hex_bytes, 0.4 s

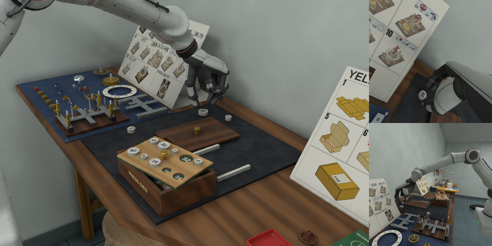R 68 495 1143, 0 100 0, 87 0 49, 37, tips 22 37 177, 34 96 178, 9 95 178, -14 57 93, -30 55 85. Base. Camera 555, 0 45 89, 100 -1 0

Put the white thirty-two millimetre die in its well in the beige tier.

809802831800800800B90800800800800800800800800800800800800800800800800800800
